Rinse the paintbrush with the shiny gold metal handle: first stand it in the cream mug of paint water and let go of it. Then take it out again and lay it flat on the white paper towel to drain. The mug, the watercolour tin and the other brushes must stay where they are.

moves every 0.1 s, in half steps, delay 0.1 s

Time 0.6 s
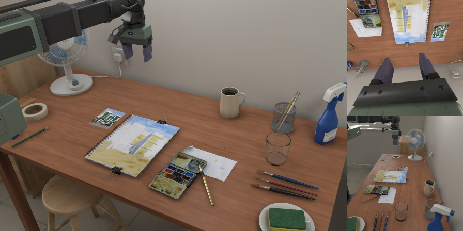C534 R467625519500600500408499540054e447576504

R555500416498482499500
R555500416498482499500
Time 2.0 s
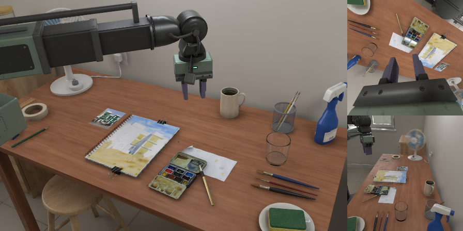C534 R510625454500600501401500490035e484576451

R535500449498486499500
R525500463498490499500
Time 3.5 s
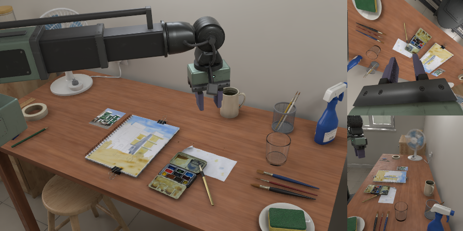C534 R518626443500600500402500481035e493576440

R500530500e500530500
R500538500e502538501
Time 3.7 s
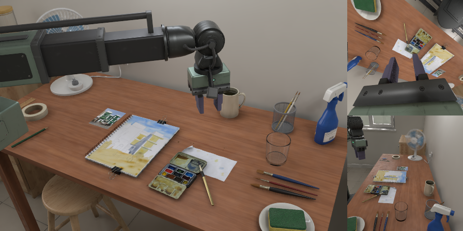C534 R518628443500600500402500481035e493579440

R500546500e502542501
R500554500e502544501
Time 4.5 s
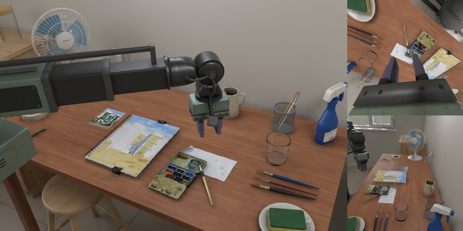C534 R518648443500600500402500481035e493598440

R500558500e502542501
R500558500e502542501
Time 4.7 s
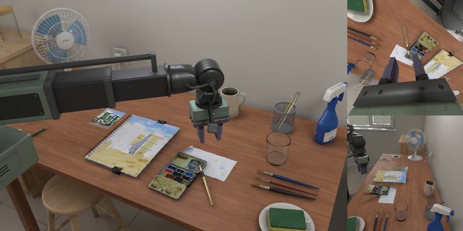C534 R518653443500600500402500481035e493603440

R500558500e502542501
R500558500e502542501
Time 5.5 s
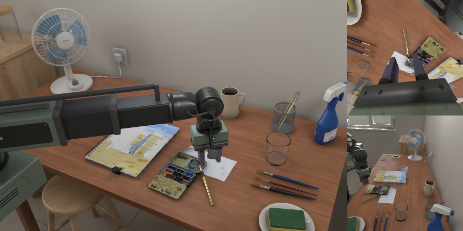C534 R518674443500600500402500481035e493625440

R500556500e502542501
R500554500e502542501
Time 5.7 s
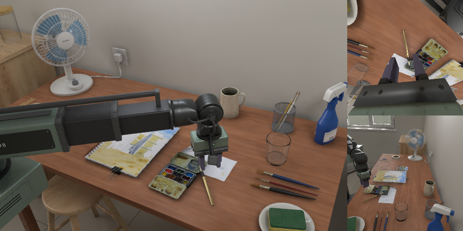C534 R518678443500600500402500481035e493628440

R500556500e502542501
R500554500e502542501
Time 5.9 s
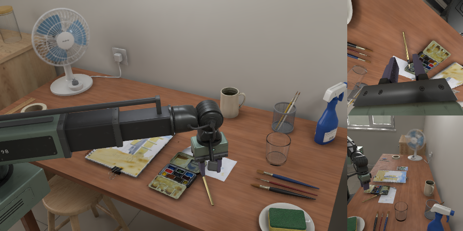C534 R518684443500600500402500481035e493636440

R500550500e502542501
R500540500e502540501
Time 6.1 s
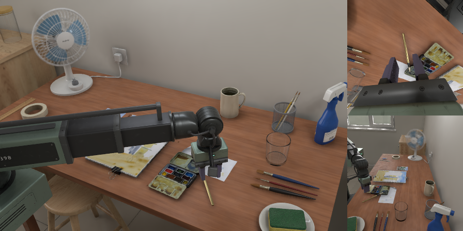C534 R518688443500600500402500481035e493638440

R500528500e502528501
R500514500e502514501
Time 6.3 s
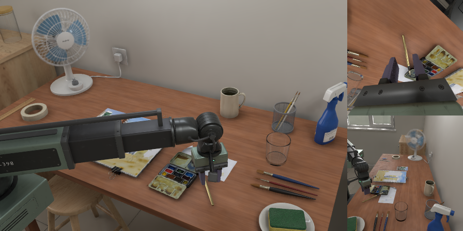C534 R518692443500600500402500481035e493643440

hold
hold
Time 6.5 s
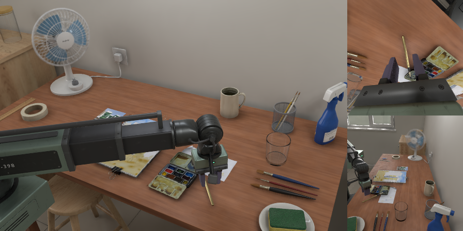C534 R518693443500600500402500481035e493644440

R503498490
R504500484
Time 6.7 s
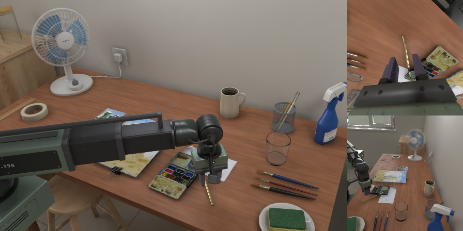C534 R518693443500600500402500481035e493644440

R504500489
hold
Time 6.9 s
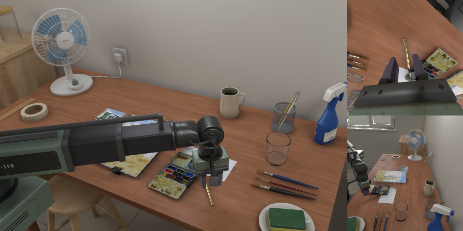C534 R519693441500600500402500481035e494644438

R500500500
hold
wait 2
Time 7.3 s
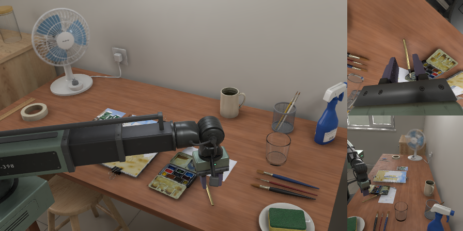C534 R519693441500600500402500481035e494644438

R498500499
hold
hold
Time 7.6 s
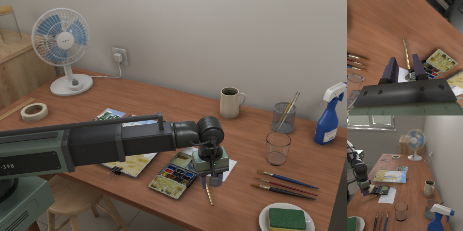C534 R518693441500600500402500481035e494644438

hold
R500504500
R500516500e502516501
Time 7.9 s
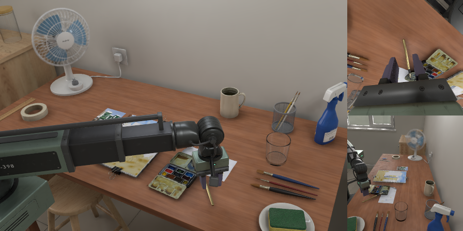C534 R518693441500600500402500481035e494645438

R500534500e502532501
R500548500e502542501
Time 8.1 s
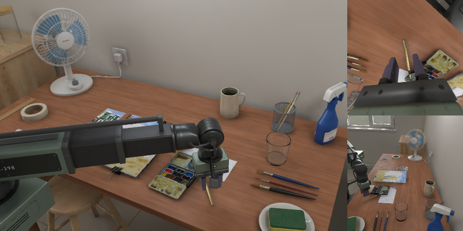C534 R518696441500600500402500481035e494646438

R500554500e502544501
R500554500e502542501
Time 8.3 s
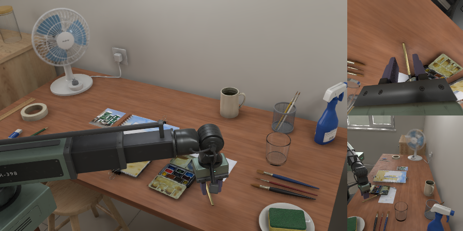C534 R518702441500600500402500481035e493653438

R500552500e502542501
R500544500e502542501
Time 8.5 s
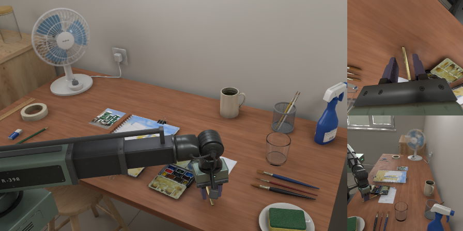C534 R518707441500600500402500481035e493658438

R500526500e502526501
hold
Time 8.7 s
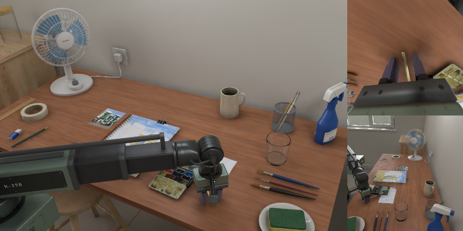C534 R518710441500600500402500481035e493661438

hold
R500498500500500500496
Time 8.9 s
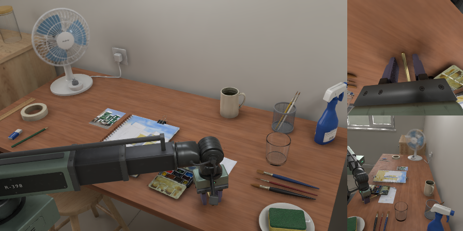C534 R518711441500600500402500481035e494662438

hold
R500500500500500500496
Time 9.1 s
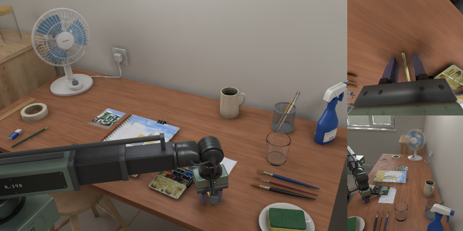C534 R518710441500600500402500481035e494662438

R500500500500500500496
R500500500500500500496
hold
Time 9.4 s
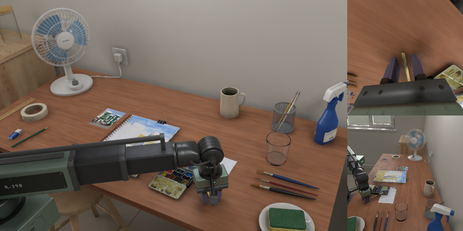C534 R518710441500600500402500481031e494662438

R500500500500500500496
R500500500500500500496
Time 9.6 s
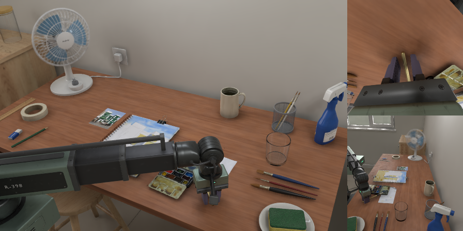C534 R518710441500600500402500481027e494662438

hold
R500500500500500500496
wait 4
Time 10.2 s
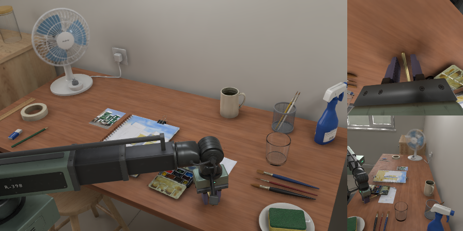C534 R518710441500600500402500481027e494662438

R500500500500500500496
hold
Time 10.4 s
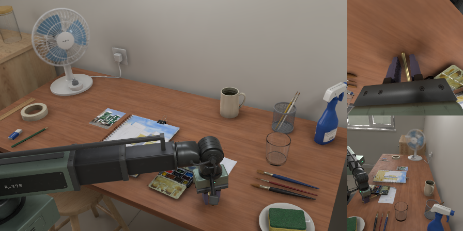C534 R518710441500600500402500481023e494662438

R500500500500500500496
hold
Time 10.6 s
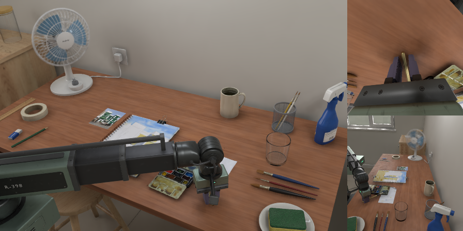C534 R518710441500600500402500481019e494662438

R500500500500500500496
hold
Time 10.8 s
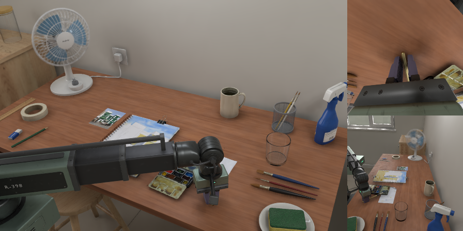C534 R518710441500600500402500481011e494662438

R500500500500500500497
hold
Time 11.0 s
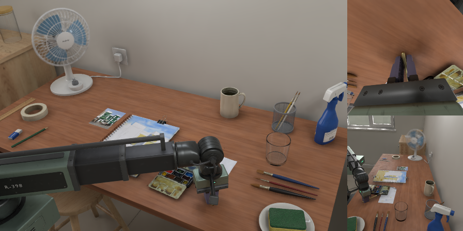C534 R518710441500600500402500481008e494662438

R500500500500500500497
hold
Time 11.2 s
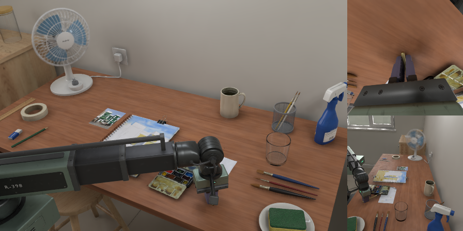C534 R518710441500600500402500481008e494662438

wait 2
R500498500
R500492500e502492501
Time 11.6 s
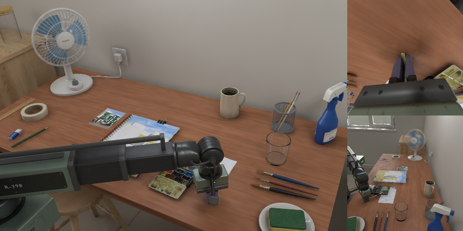C534 R518710441500600500402500481007e494662438

R500480500e502480501
R500466500e502466501
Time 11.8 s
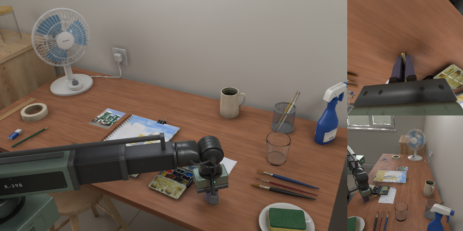C534 R518709441500600500402500481007e494660438

R500456500e502460501
R500446500e502456501
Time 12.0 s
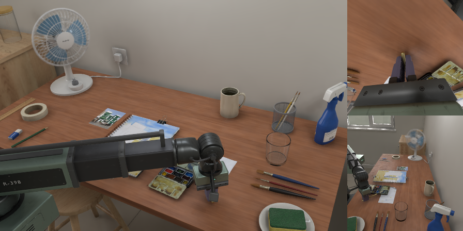C534 R518706441500600500402500481007e494657438

R500444500e502458501
R500444500e502458501
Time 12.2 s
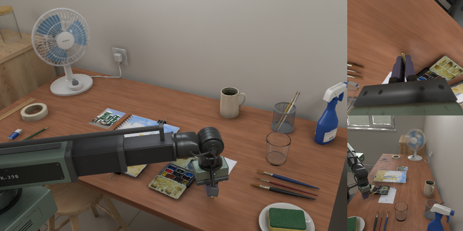C534 R518701441500600500402500481007e494652438

R500444500e502458501
R500444500e502458501
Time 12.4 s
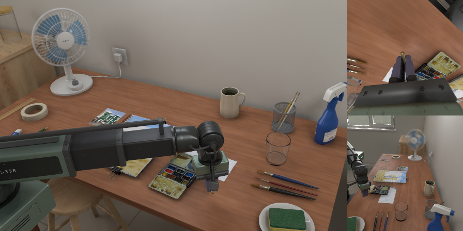C534 R518696441500600500402500481007e494647438

R500442500e502458501
R500446500e502458501
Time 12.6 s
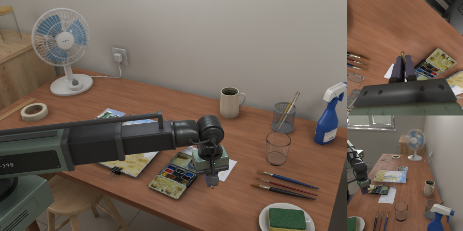C534 R518690441500600500402500481007e494640438

R500446500e502458501
R500444500e502458501
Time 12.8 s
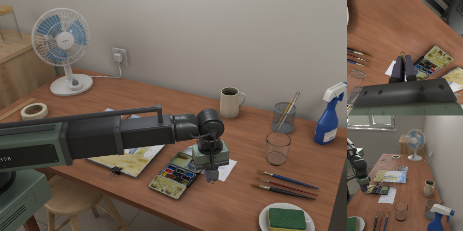C534 R518685441500600500402500481007e494635438

R500444500e502458501
R500444500e502458501
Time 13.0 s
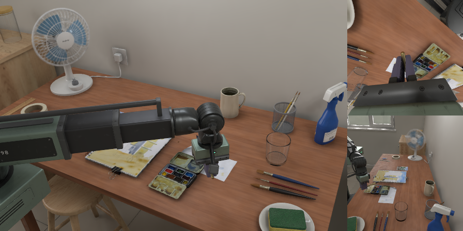C534 R518680441500600500402500481007e494630438

R500450500e502458501
R500460500e502460501
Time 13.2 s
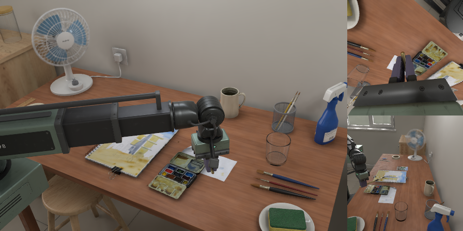C534 R518676441500600500402500481007e494627438

R500476500e502476501
hold
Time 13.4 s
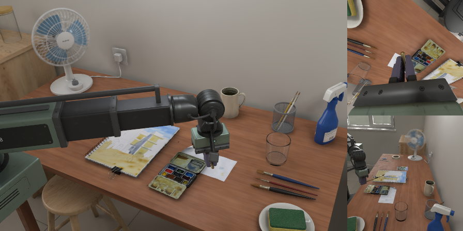C534 R518671441500600500402500481007e494622438

hold
R504500514495496497500
